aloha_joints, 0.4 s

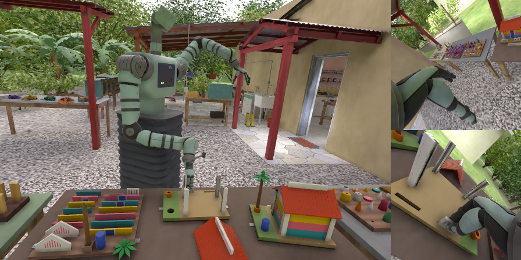R joints 3 11 -26 87 5 -104 131, 361 -248 755, 3 0 -100, 37 -93 1, 2, tips 13 30 104, 18 43 106, 3 46 104. L joints -12 135 11 114 117 -42 49, 435 355 1231, 0 0 -100, -100 0 0, 81, tips 13 10 103, 18 -89 104, 3 -90 105. Torso joints 367. Base. Camera 679 -1042 1280, -35 90 -27, 92 38 6
[-0.209, 2.351, 0.199, 1.997, 2.040, -0.737, 0.859, 1.00, 0.013, 0.010, 0.103, 0.018, -0.089, 0.104, 0.003, -0.090, 0.105, 0.051, 0.184, -0.456, 1.522, 0.093, -1.822, 2.286, 0.02, 0.013, 0.030, 0.104, 0.018, 0.043, 0.106, 0.003, 0.046, 0.104, 0.367, 0.000, 0.000, 0.000]

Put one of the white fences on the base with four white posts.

[-0.209, 2.351, 0.199, 1.997, 2.041, -0.737, 0.858, 1.00, 0.013, 0.010, 0.103, 0.018, -0.089, 0.104, 0.003, -0.090, 0.105, 0.054, 0.186, -0.460, 1.505, 0.088, -1.806, 2.289, 0.00, 0.015, 0.041, 0.101, 0.017, 0.040, 0.105, 0.003, 0.043, 0.104, 0.367, 0.000, 0.000, 0.000]
